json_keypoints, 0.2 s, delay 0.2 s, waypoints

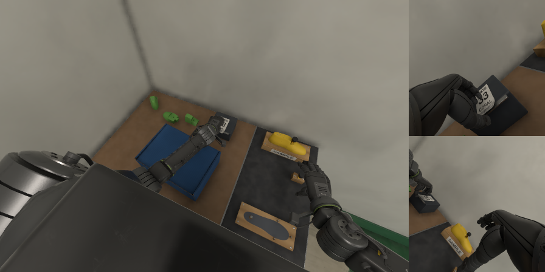R 406 -172 247, 44 12 -89, 86 23 45, 81, tips 13 -11 103, 17 89 104, 4 89 105, -11 90 102, -24 88 86. L 591 169 96, 38 0 -93, -93 0 -38, 32, tips 13 -10 105, 18 -56 106, 3 -52 105, -10 -52 102, -23 -52 92. Base. Head 25 57. Camera 116 29 781, 49 23 -84, 43 -90 0
{"right": {"points": [353.1, -186.1, 353.6, 362.2, -183.7, 223.8, 448.9, -160.7, 269.3], "thumb": [12.9, -10.7, 103.2], "index": [17.5, 89.0, 104.1], "middle": [3.5, 89.4, 105.2], "ring": [-10.6, 89.8, 101.8], "little": [-23.8, 88.1, 85.6]}, "left": {"points": [546.2, 168.7, 207.2, 567.3, 168.8, 86.3, 615.3, 169.0, 105.7], "thumb": [12.6, -9.9, 104.7], "index": [17.7, -56.1, 105.7], "middle": [3.4, -52.4, 105.3], "ring": [-10.1, -52.2, 102.3], "little": [-23.1, -51.9, 91.7]}, "base": [0.0, 0.0, 0.000], "head": [0.440, 1.002]}

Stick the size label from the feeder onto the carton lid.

{"right": {"points": [352.4, -185.6, 354.0, 361.5, -183.3, 224.2, 448.2, -160.2, 269.7], "thumb": [12.8, -10.0, 103.6], "index": [18.3, 88.7, 104.2], "middle": [3.5, 89.3, 105.2], "ring": [-10.6, 90.6, 102.0], "little": [-23.7, 88.3, 85.8]}, "left": {"points": [548.6, 168.5, 207.9, 573.6, 168.5, 88.5, 614.2, 168.4, 105.1], "thumb": [12.7, -9.8, 104.7], "index": [17.8, -46.4, 105.7], "middle": [3.4, -44.4, 105.4], "ring": [-10.1, -44.2, 102.4], "little": [-23.3, -43.8, 91.8]}, "base": [0.0, -0.1, 0.000]}
